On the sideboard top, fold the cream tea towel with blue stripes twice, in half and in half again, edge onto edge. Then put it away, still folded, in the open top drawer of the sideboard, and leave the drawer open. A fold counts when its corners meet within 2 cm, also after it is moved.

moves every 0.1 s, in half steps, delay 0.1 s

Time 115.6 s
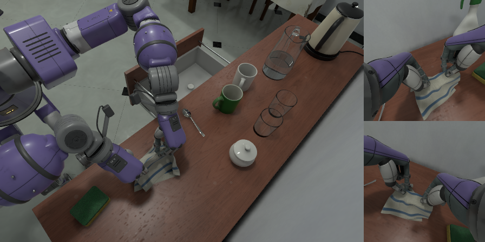C559 R480645303515594531576509435000t516548624i515562625m507545563r490543555e394612260 L495645313468594485436491576000t517465624i517450625m506455563r490457555e471600411

R491450509506496506500 L490452510507504505500
R494470506 L495470507
R499490503501500502500
L500500500
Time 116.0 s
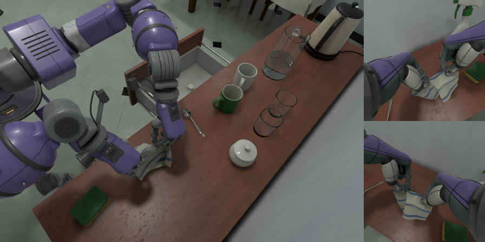C559 R479639305512593534577513437000t516548624i515562625m507545563r490543555e394609261 L493639315466593488437487577000t517465624i517450625m506455563r490457555e470598410

hold
hold
hold
hold
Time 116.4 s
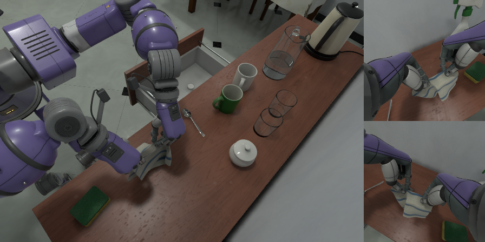C559 R479639305512593534576513437000t516548624i515562625m507545563r490543555e394609261 L493639315466593488437487577000t517465624i517450625m506455563r490457555e470598410

hold
hold
hold
hold
